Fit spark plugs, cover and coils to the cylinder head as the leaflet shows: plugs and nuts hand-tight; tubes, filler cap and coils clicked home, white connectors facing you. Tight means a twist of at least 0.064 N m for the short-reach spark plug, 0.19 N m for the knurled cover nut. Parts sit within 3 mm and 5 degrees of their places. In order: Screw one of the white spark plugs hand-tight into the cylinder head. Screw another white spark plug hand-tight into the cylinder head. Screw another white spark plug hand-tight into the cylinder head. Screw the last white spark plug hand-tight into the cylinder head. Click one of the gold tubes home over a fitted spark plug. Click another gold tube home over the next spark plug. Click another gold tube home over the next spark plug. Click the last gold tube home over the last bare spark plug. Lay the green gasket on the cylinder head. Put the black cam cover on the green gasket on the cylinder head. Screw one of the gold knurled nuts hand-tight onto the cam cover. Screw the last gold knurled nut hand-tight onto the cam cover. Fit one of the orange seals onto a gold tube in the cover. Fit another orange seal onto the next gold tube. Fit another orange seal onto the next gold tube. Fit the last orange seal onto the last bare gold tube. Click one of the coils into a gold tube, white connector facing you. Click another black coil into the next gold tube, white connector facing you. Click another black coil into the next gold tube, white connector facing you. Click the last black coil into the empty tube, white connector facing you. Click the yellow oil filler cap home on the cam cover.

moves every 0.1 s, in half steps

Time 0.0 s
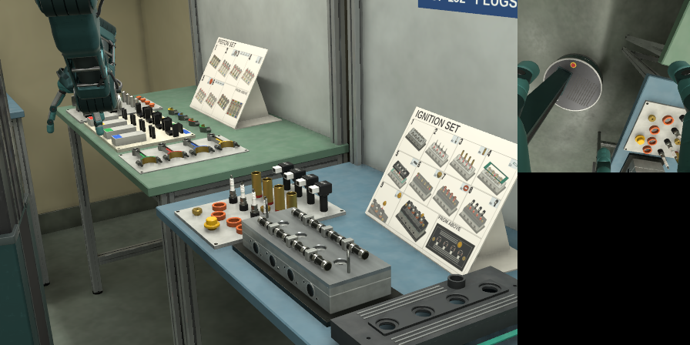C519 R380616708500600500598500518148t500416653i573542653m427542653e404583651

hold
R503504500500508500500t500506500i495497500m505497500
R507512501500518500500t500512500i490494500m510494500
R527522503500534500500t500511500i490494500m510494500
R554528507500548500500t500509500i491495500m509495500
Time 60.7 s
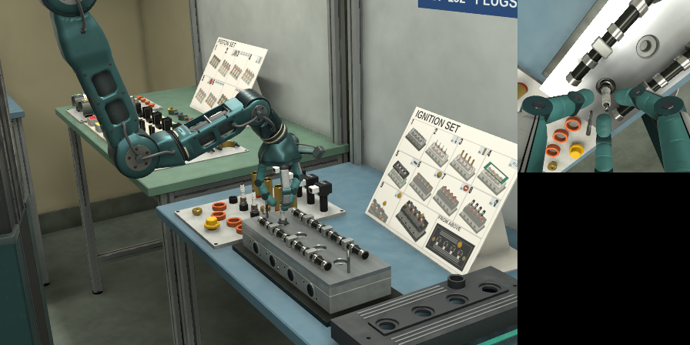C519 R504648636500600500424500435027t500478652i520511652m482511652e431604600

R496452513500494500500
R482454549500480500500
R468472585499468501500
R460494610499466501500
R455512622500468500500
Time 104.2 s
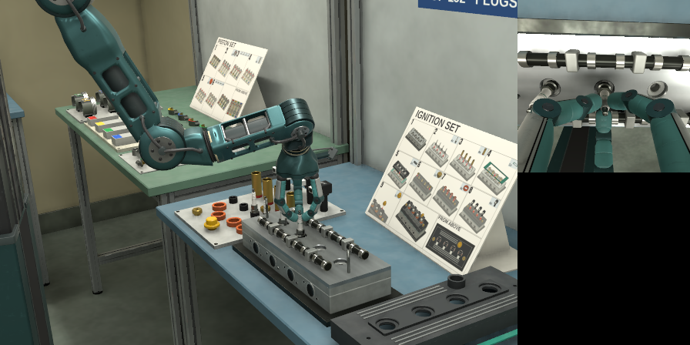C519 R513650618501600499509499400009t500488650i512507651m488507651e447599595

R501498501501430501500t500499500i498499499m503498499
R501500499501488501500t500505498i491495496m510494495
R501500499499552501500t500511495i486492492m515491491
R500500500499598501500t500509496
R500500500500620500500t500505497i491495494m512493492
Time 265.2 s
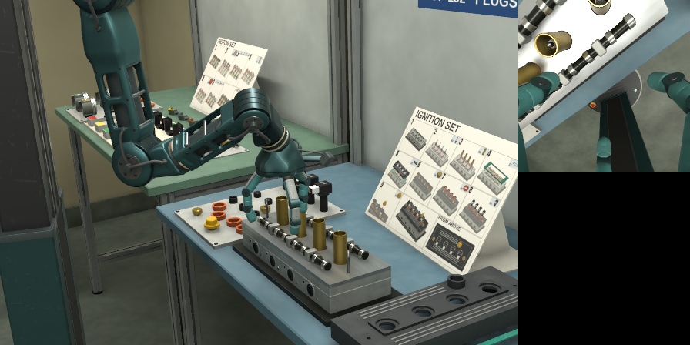C519 R504638585500600500431500427107t500438652i553531652m447531652e435607594

R500500500500502500500 B500500425
B499500422
B499500419
R499500499 B500500416
B500500413
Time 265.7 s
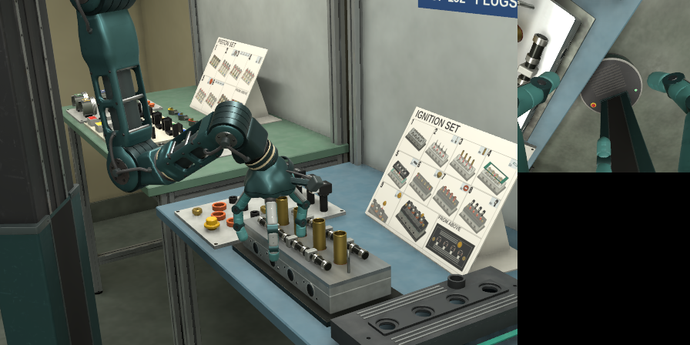C519 R497638557500600500413500451107t500438652i553531652m447531652e434607586

B500500412
B500500414
B500500415
B499500417
B499500419
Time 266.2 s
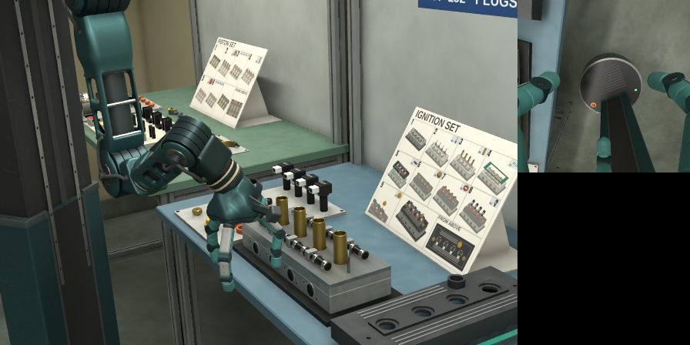C519 R482638532500600500402500480107t500438652i553531652m447531652e431607579

B500500423
B500500428
B500500433
B500500439
B500500446
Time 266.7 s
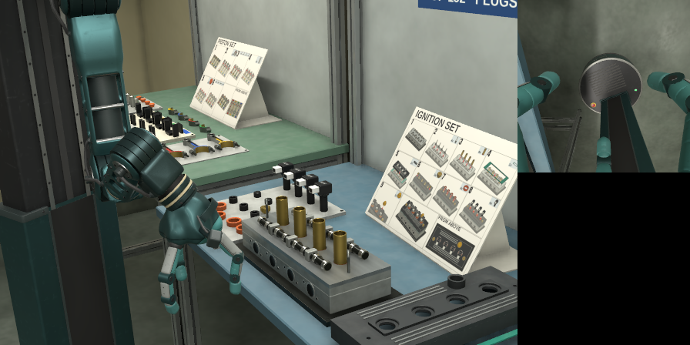C519 R465638516500600500400500504107t500438652i553531652m447531652e427607573

R501500501 B499500454
B499500461
B500500469
B500500477
B500500486
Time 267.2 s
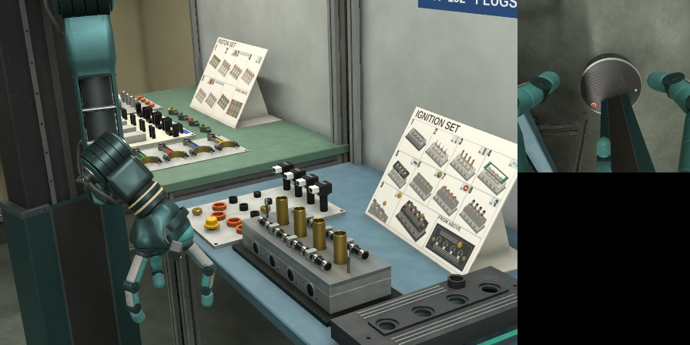C519 R456638510500600500401500516107t500438652i553531652m447531652e424607571

R503500500500498500500 B501500495
B506500500
B516500503
R501500499 B527500505
B538500508
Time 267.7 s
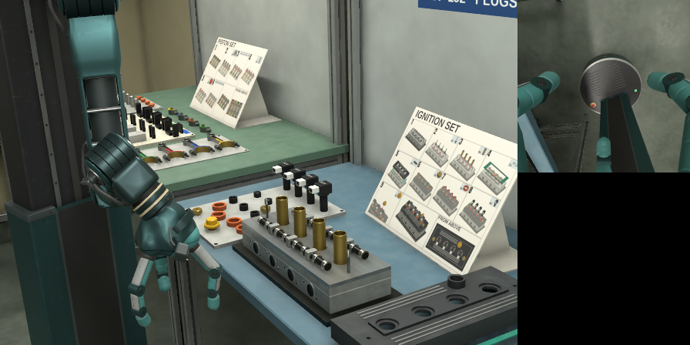C519 R460637505500600500401500515107t500438652i553531652m447531652e428607567

B547500510
B556500510
B562501511
B566501511
B569501510
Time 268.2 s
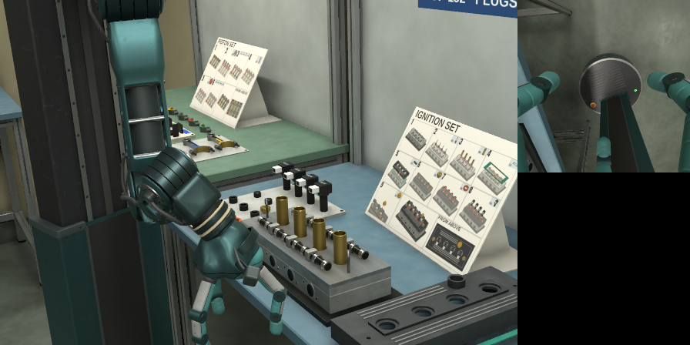C519 R485638484500600500401500512107t500438652i553531652m447531652e449607546

B571500509
B569500509
B566501510
B562501510
B556500508
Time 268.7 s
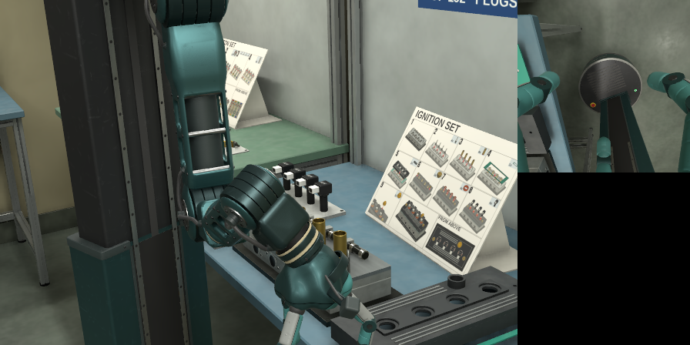C519 R513638461500600500400500509107t500438652i553531652m447531652e475607523

B548500505
B538500506
B527500505
B516500502
R495498506499500499500
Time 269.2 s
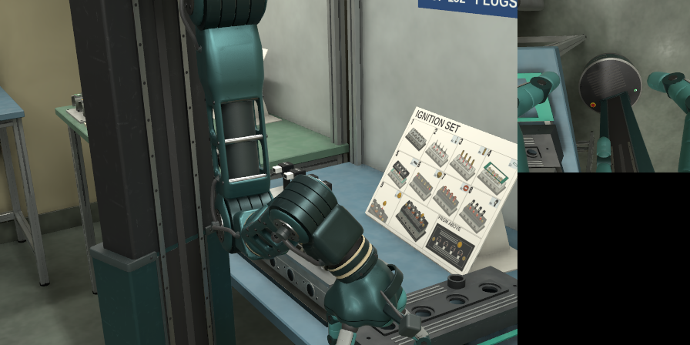C519 R526638452499600501400499507107t500438652i553531652m447531652e488607511

hold
hold
R500498500
R503500497
hold
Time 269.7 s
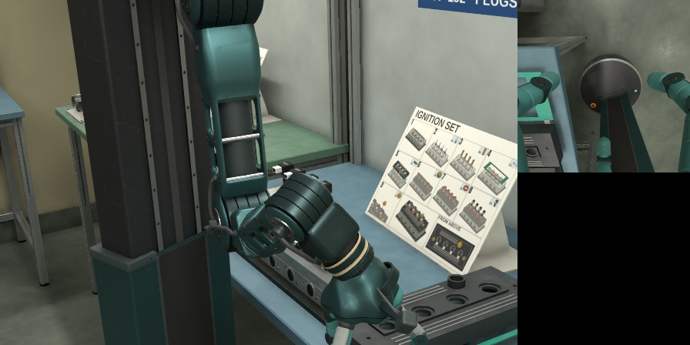C519 R525638452500600500400500507107t500438652i553531652m447531652e488607511

hold
hold
hold
R501508501500488500500
R507520501500472500500
